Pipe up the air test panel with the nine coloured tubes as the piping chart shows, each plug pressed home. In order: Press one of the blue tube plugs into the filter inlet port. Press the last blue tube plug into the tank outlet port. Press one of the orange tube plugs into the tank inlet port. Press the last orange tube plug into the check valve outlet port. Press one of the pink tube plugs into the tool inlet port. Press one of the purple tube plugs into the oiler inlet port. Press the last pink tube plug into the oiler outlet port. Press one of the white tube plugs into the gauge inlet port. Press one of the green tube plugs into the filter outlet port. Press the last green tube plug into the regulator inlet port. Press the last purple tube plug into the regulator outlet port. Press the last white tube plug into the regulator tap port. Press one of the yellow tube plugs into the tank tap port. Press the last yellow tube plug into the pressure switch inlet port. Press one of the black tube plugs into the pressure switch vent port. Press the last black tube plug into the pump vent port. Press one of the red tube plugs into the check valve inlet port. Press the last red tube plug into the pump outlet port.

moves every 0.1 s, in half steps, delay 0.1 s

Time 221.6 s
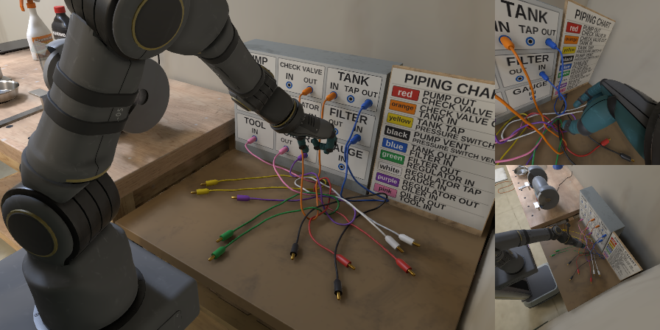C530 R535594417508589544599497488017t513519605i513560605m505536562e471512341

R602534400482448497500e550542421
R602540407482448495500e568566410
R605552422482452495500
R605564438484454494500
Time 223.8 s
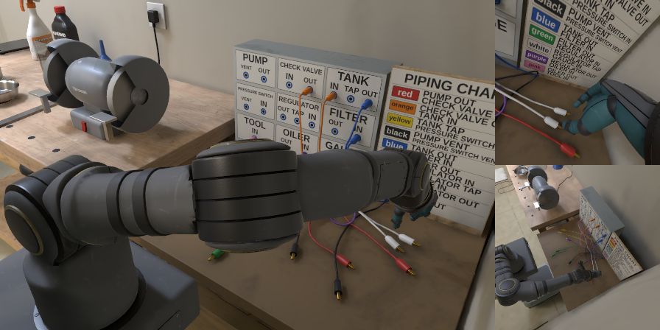C530 R571616394494596526591495542017t513519605i513560605m505536562e497548318

R500542512500492500500t501512497i501490498m500500499
R498556515500490500500t500501500i500498500m500500501
R496566517500490500500t500507499i500493499m500500499
R496566517500492500500t499495501i499503501m500500501
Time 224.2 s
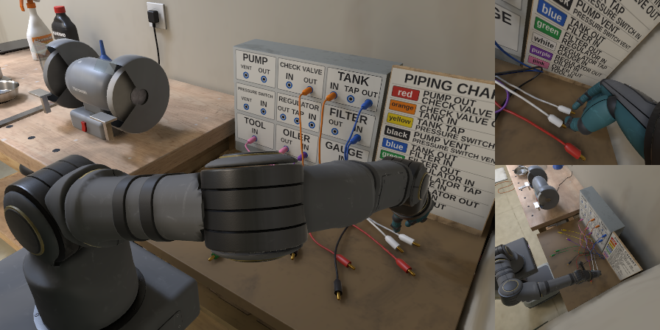C530 R571623396492596525589495546007t513526603i513555604m505536562e499553319

R497556514500494500500
R496544509500496500500
R499528506
R498518504
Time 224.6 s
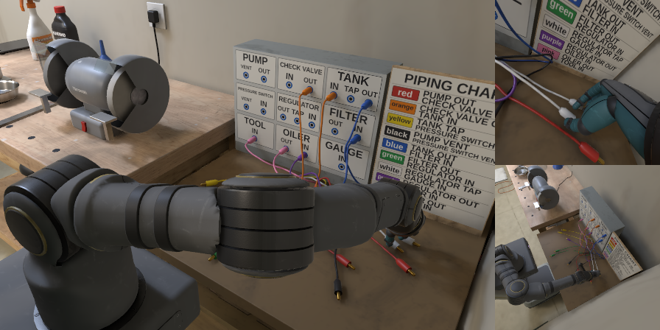C530 R570632398491596525587495549012t512522604i513557605m505536562e501558321

R499508503
hold
R501506502
Rt501499501
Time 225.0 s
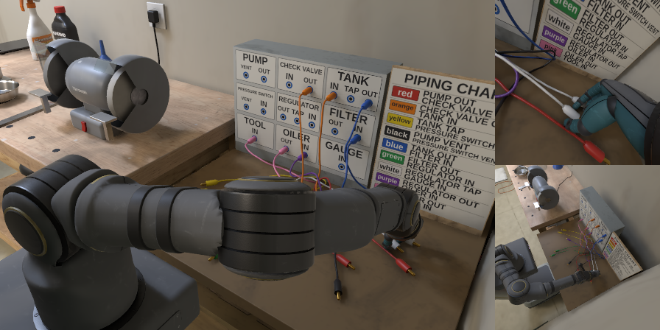C530 R570633398491596525587495550012t512522604i513557605m505536563e501559321

hold
Rt500501501i500498500
Rt500504500i500496500
Rt500505500
Rt500505500i500496500
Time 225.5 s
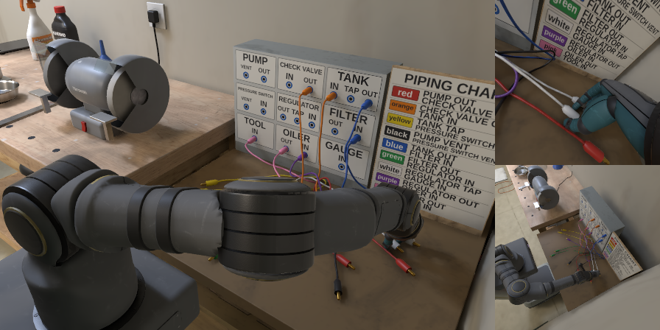C530 R570633398491596525587495550010t513523605i513554605m505536563e501559321

Rt500505500i500496500
Rt500506500i501496500
Rt500506499i501496500
Rt500507499i501495500
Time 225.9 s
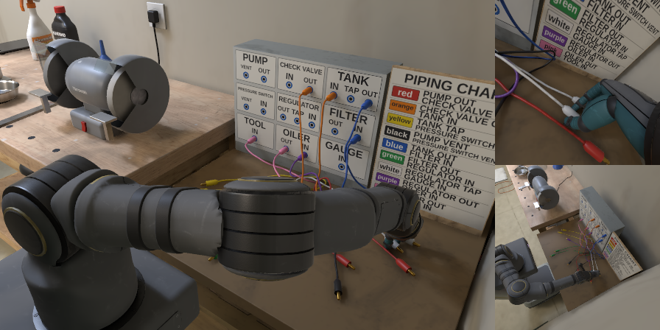C530 R570633398491596525587495550006t513525605i513551605m505536563e501559321

Rt500506498i500497499
Rt500513496i501489496m500500498
Rt502520493i503483492m500500497
Rt502521492i504481492
